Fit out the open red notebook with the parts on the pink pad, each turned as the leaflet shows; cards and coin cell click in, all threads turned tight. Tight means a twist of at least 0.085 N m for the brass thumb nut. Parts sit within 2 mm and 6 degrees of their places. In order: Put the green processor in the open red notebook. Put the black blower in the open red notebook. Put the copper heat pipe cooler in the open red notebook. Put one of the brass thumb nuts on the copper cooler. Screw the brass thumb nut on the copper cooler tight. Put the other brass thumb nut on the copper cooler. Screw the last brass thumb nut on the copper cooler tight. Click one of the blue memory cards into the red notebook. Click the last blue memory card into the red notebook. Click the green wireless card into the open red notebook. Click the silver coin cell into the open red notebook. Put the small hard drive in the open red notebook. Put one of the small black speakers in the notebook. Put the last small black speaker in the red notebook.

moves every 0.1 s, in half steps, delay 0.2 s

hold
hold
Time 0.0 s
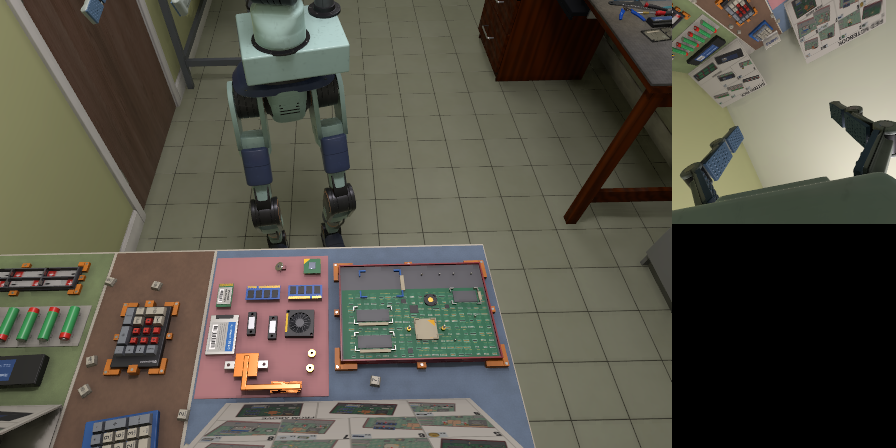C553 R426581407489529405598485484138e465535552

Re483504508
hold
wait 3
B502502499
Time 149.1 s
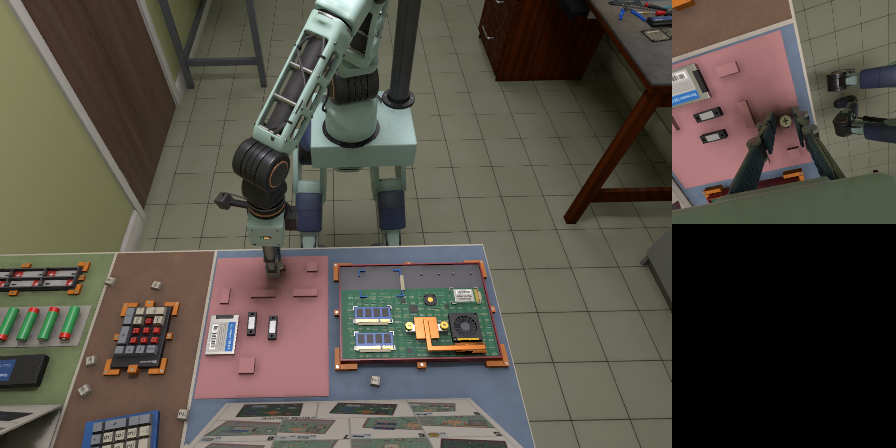C553 R466692371493600501497499600029e512576433

hold
hold
R500500500500500500481
hold
hold
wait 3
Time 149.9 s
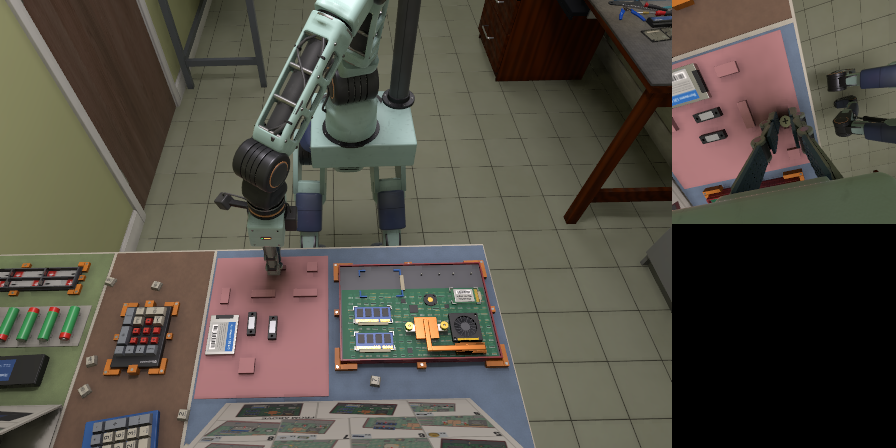C553 R466692371493600501497499600019e512576433

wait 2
R500494500
R500488500
R502480500
R506472500500496500500
R520468495500488504500
R536466492500480508500
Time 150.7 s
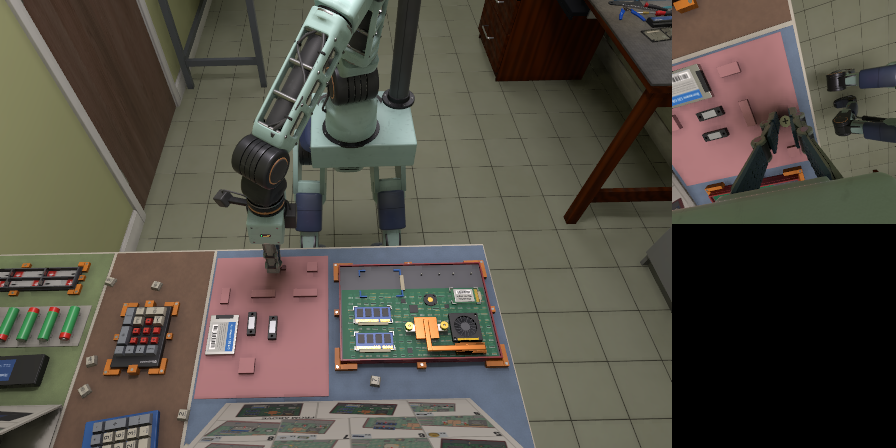C553 R466688371493600501497499600019e512575436

R557472485499466512500
R577480481497454516500
R597490476495444520500
R611496471491436520500
R617500469487432521500
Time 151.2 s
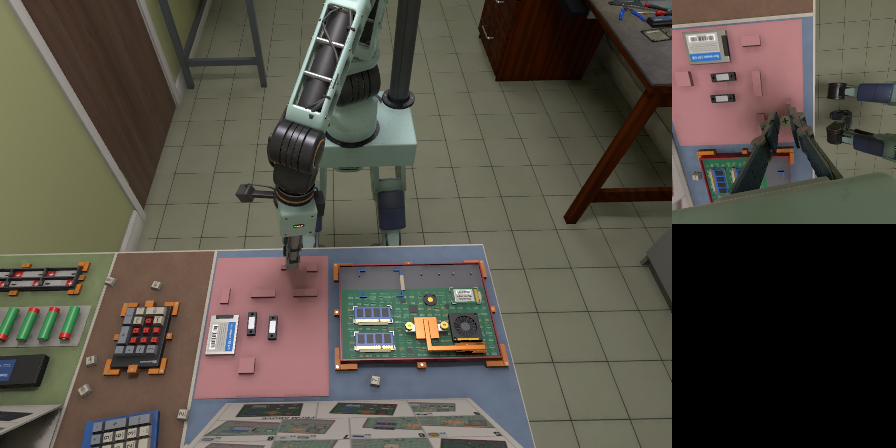C553 R481681368483598495467499594019e516571447

R617500469485432519500
R621498469481430517500
R619498471479430513500
R617500471478432511500
R613502471478434507500
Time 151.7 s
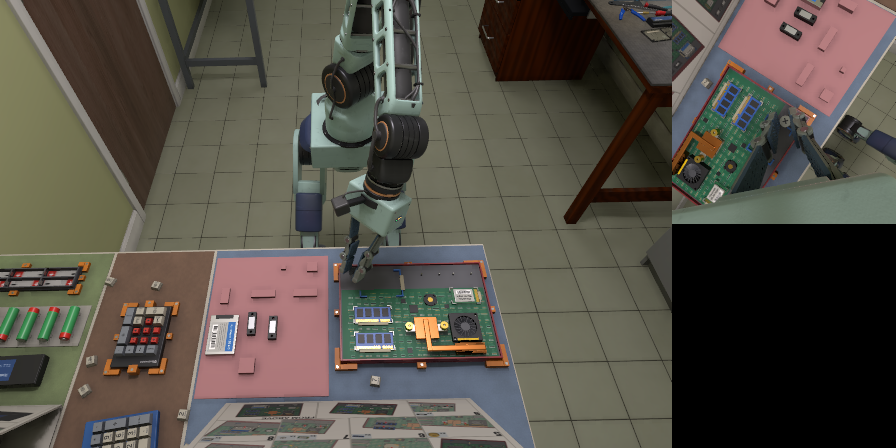C553 R513681359476592467417498556019e519568456

R599506474480442503500
R581510480482452501500
R557514485486466501500e522504497
R538516490492478500500e524504495
R518514495496490498500
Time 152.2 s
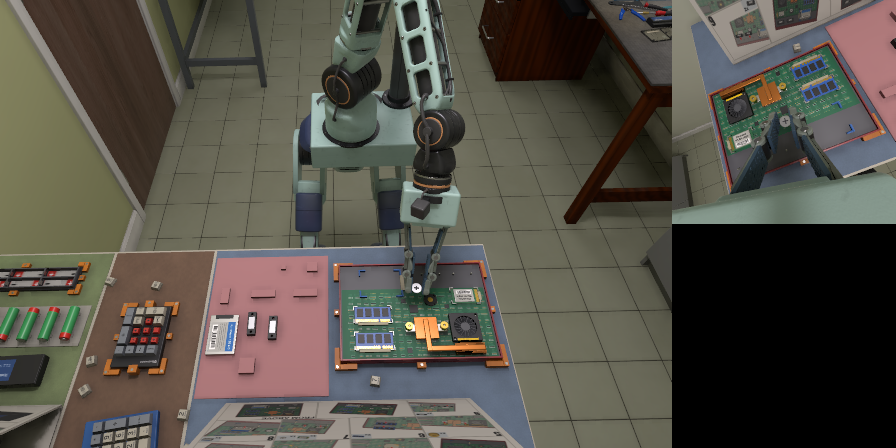C553 R540682353496582443400499505019e523569457

R502510498
R500506500500500500500
R500504500
R500502500500500500500
R498502500
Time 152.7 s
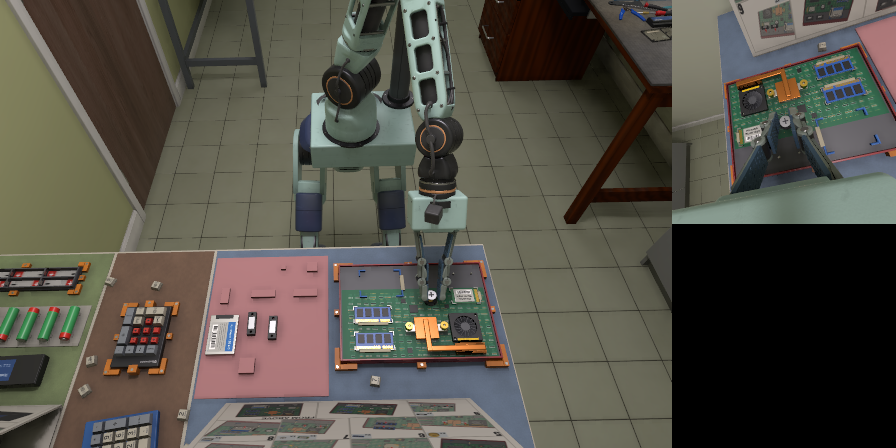C553 R543685352500581441400499498019e525570456

hold
hold
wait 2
R500504500500500502500
R500508498
R500508498498500502500
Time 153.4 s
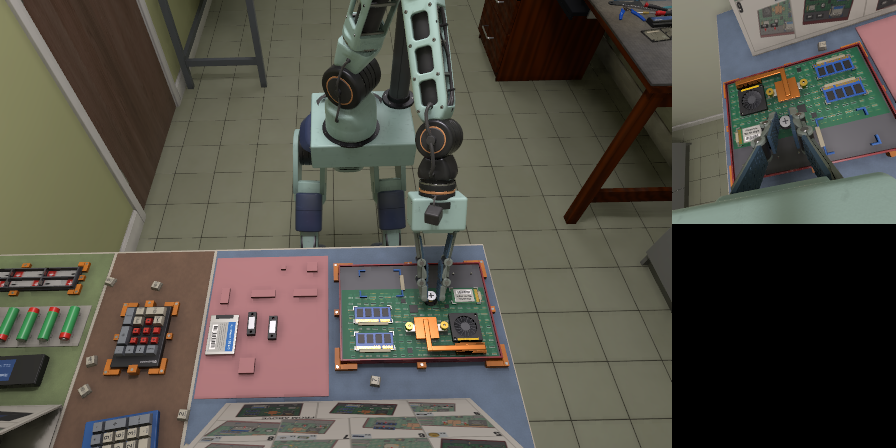C553 R543686352500581441400499498019e526570456

R500508498
R500508500500500502500
R500508500
R500506500
R498508500
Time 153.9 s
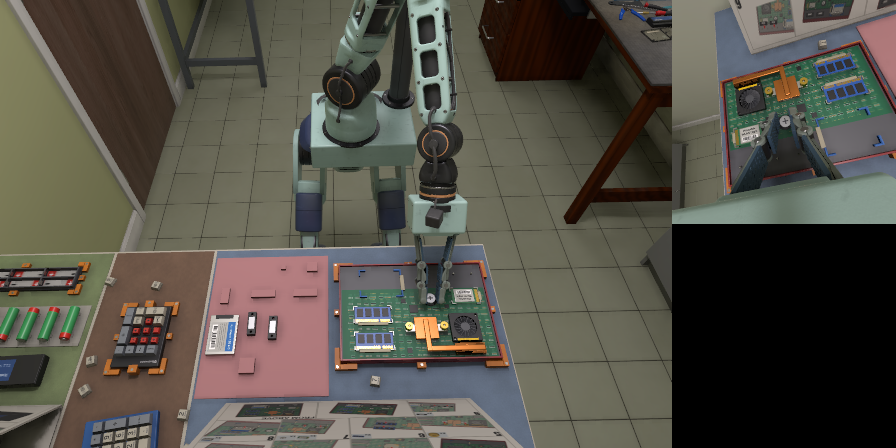C553 R543688352499580441400497498019e529571455

R500510500
R500514500
R500518500
R500502498500500500500
hold
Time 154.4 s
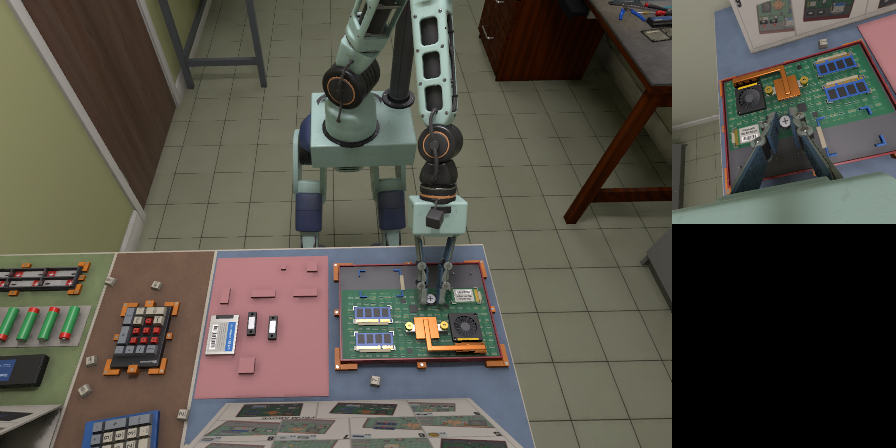C553 R543688352499580440400497498019e531571455

hold
hold
hold
hold
R500502500502500500510
R500502500502500500506
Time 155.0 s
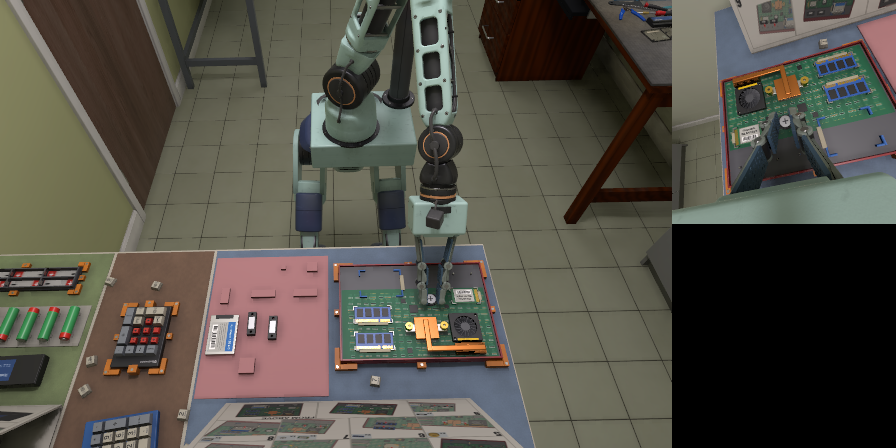C553 R543688352499580440400498498019e530571455

R500502500
R502498500
R500494500
R500490500
R500490500
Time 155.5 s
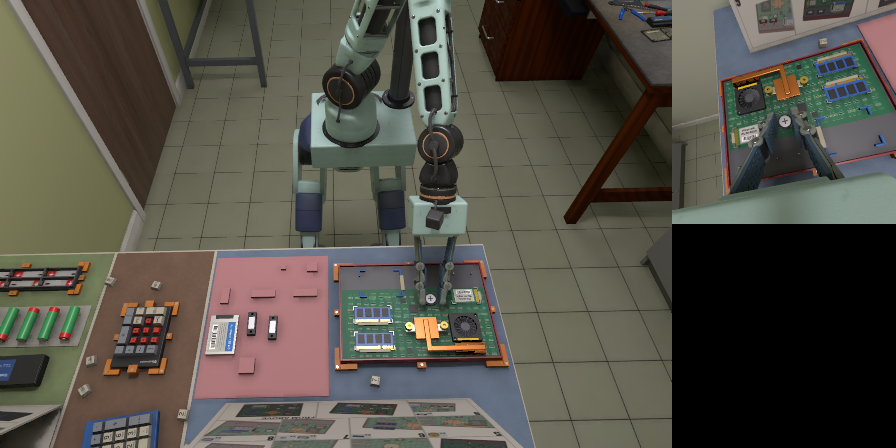C553 R543688352499581441400498498025e529571455

hold
hold
R500500498
R500500498500500500482
R500500500
hold
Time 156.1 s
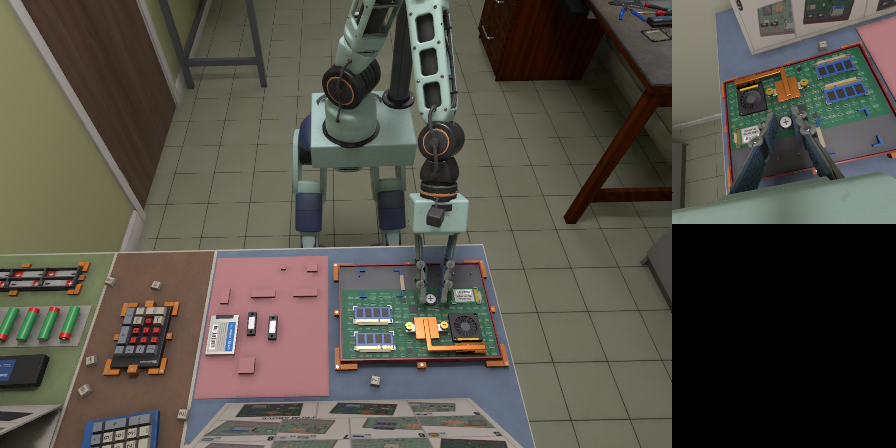C553 R543687351499581441400498498025e528570456

hold
hold
hold
R500502500
R500506500
R500508500
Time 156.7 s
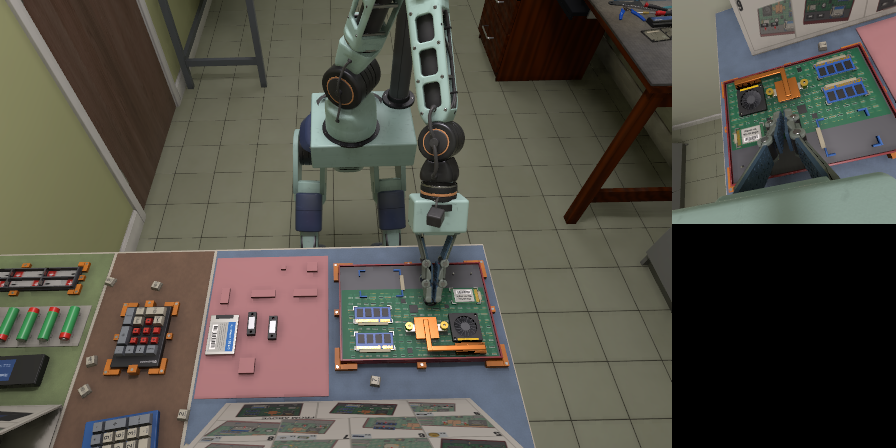C553 R543687352499581441400498498004e528570456

R500508500
R500510500
R498512500
R498516500
R498520500
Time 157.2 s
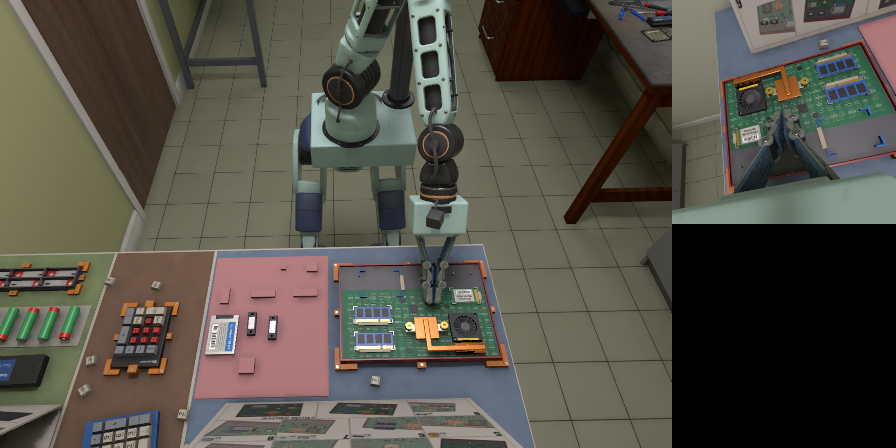C553 R544688351500580440400498498001e529571455

R500500498500500500500
R498500498
hold
hold
hold
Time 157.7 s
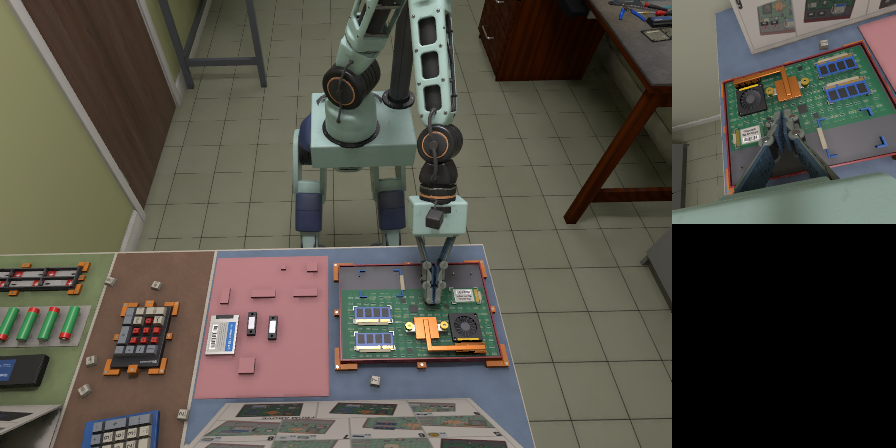C553 R543688351500580440400498498002e530571455

hold
R500496502502500502500
R498490502
R496480498
R490474498500500500505
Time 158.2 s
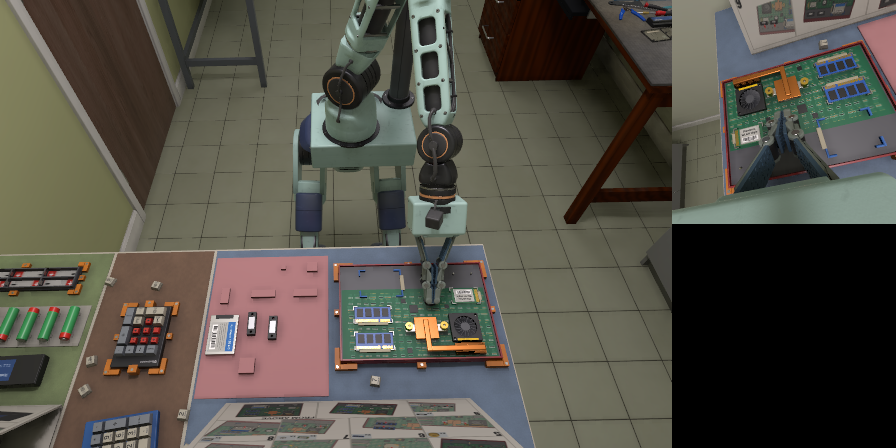C553 R543688352499581441400497498004e528570456

R474472495
R454472492502500500510
R433478489
R415486486502500500508
R403492482502500500500
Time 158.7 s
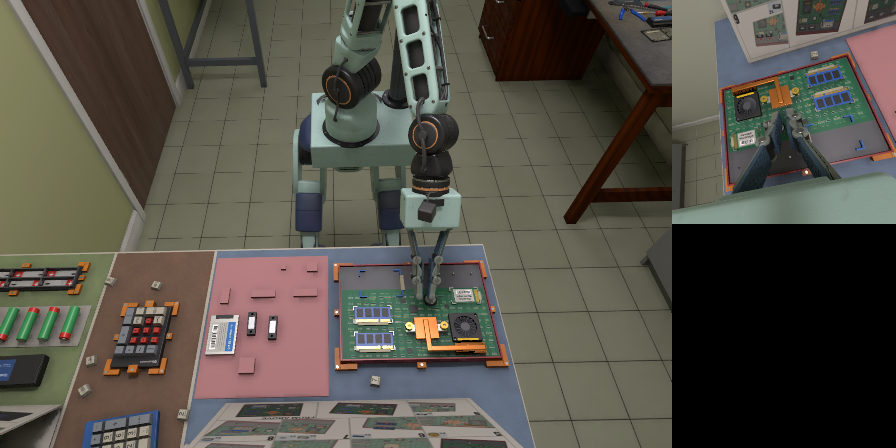C553 R535681350499581442400497498014e518568458

R395496481504500500508
R391498483
R387500483504500502509
R383500481504500502500
R381498479504500500509
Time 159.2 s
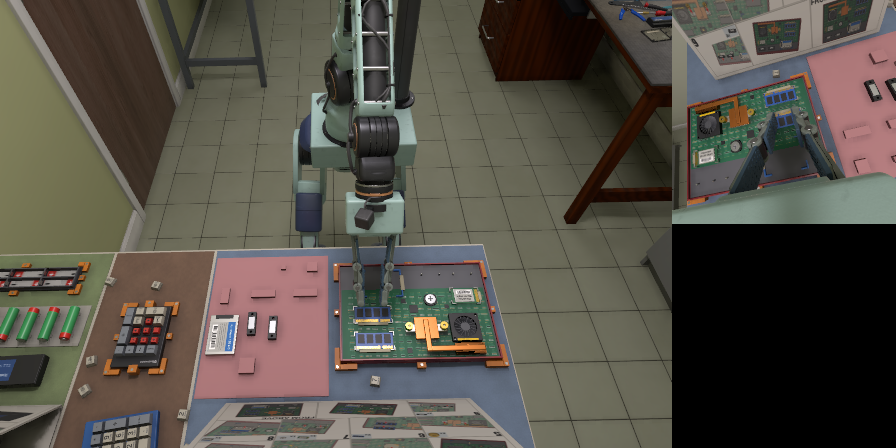C553 R509679345500583444400498498029e508568454

R381500481504500500500
R381500481504500502509
R381500481504500502500
R381500481504500500508
R387502483
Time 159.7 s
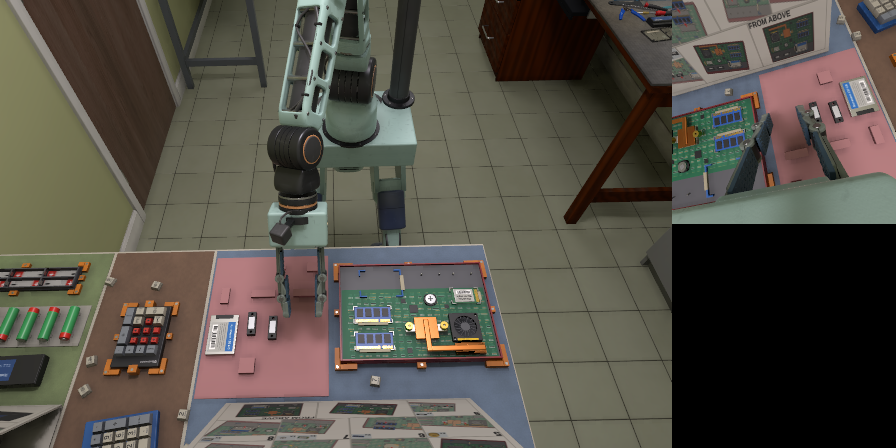C553 R477679340500585448400499497049e498571445

R395506485502500500504
R415510488
R433514489502502502500
R454518492
R474520495
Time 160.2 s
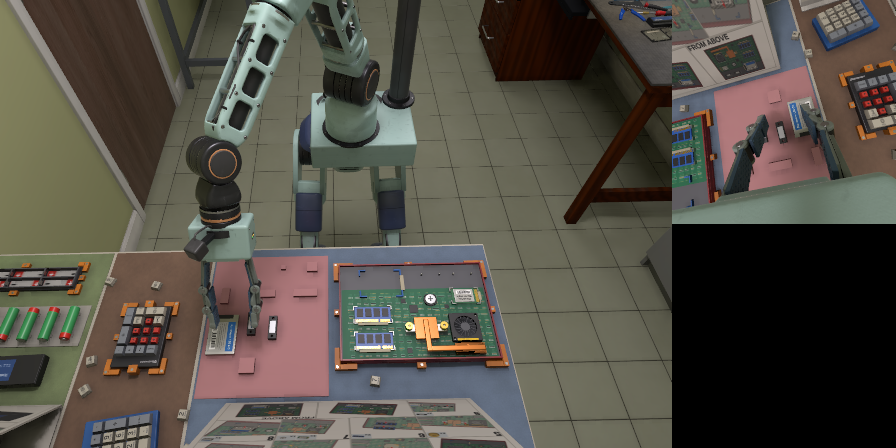C553 R450681335502587450400500497059e486577436

R488516499
R496512500
hold
R500504500
hold
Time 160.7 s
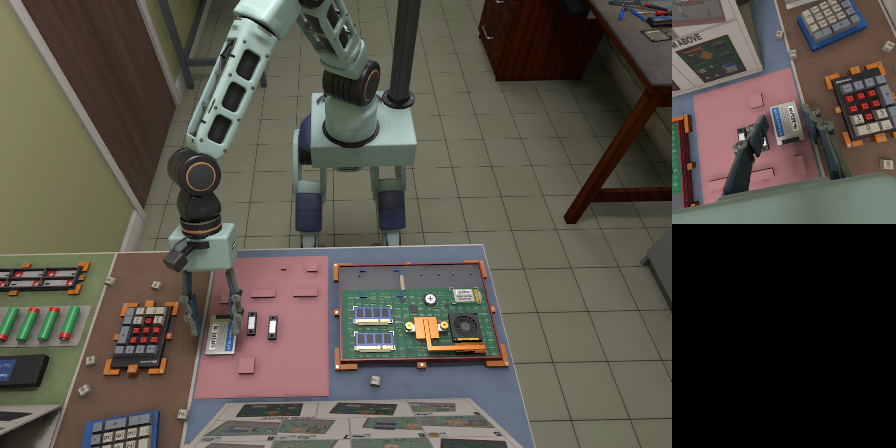C553 R444685334501587451400499497059e483579434

hold
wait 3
R500504500
R500508500
R502516500500500498500
R502520502
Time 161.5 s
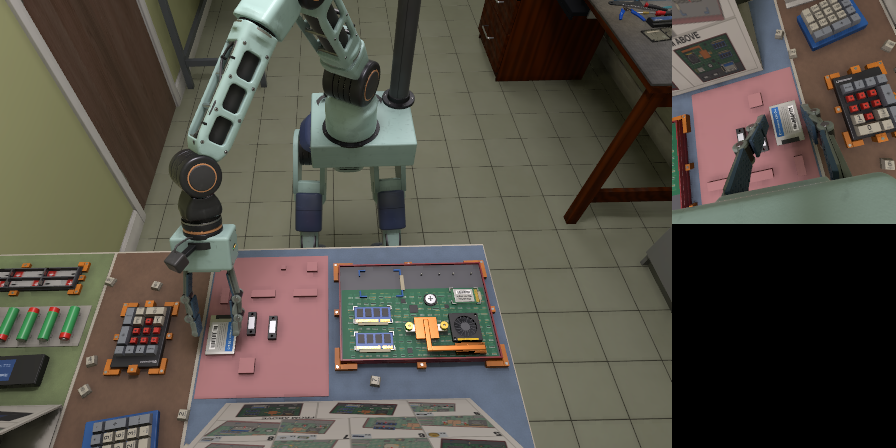C553 R444686334500587451400499498059e483579433

R502522502
R500518500
R500514500
R500510500
R500506500
